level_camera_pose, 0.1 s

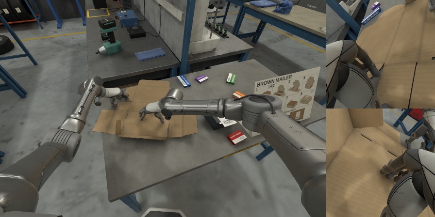R -64 682 497, -4 100 2, -97 -4 26, 104, tips 8 -13 132, 25 113 135, 7 113 135, -12 113 131. L -267 688 639, 12 98 13, -83 17 -54, 34, tips 14 -14 123, 16 -82 123, 7 -47 80, -11 -44 71. Base. Head 3 49. Camera 698, 0 76 65, 100 0 0
R484670374496600502403496526104t500500500i500500500m500500500r500500500 L433672410512598513417517446034t500500500i500500500m500500500r500500500 B500500500 E500500

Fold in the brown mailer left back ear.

R484674374498600501403498525094t501507502m500496503 L434672409513598512418518445019t502490499
